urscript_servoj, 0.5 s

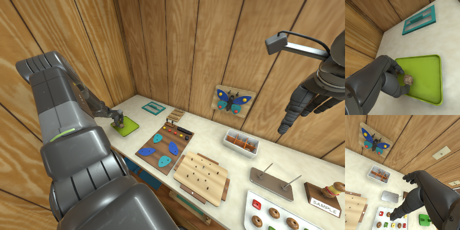R joints 119 13 -81 95 -98 97 -99, 434 31 391, 0 0 -100, 100 0 0, 96, tips 15 -12 123, 21 106 124, 4 106 125, -13 107 122, -28 104 102. L joints -4 115 -71 84 75 12 65, 195 757 46, 0 1 -100, -75 -67 0, 21, tips 15 -21 124, 15 -71 126, 7 -44 74, -10 -41 66, -22 -39 60. Torso joints 342. Base. Head 47 38. Camera 55 67 587, 53 58 -62, 73 -68 -1
servoj([2.0724, 0.2354, -1.4197, 1.6655, -1.7107, 1.6970, -1.7318]) # right
rq_move(0) # right
set_thumb([0.015, -0.012, 0.123]) # right
set_index([0.021, 0.106, 0.124]) # right
set_middle([0.004, 0.106, 0.125]) # right
set_ring([-0.013, 0.107, 0.122]) # right
set_little([-0.028, 0.104, 0.102]) # right
servoj([-0.0777, 2.0092, -1.2365, 1.4624, 1.3007, 0.2163, 1.1430]) # left
rq_move(199) # left
set_thumb([0.015, -0.021, 0.124]) # left
set_index([0.015, -0.071, 0.126]) # left
set_middle([0.007, -0.044, 0.074]) # left
set_ring([-0.010, -0.041, 0.066]) # left
set_little([-0.022, -0.039, 0.060]) # left
set_torso([0.342])
set_base([0.000, 0.000, 0.0000])
set_head([0.8211, 0.6547])

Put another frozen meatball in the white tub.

servoj([-0.0326, 1.9601, -1.2466, 1.4419, 1.3284, 0.1839, 1.0786]) # left
rq_move(250) # left
set_thumb([0.016, -0.028, 0.123]) # left
set_index([0.016, -0.061, 0.124]) # left
set_middle([0.007, -0.044, 0.073]) # left
set_ring([-0.010, -0.041, 0.065]) # left
set_little([-0.022, -0.039, 0.059]) # left
set_base([0.000, 0.000, 0.0001])
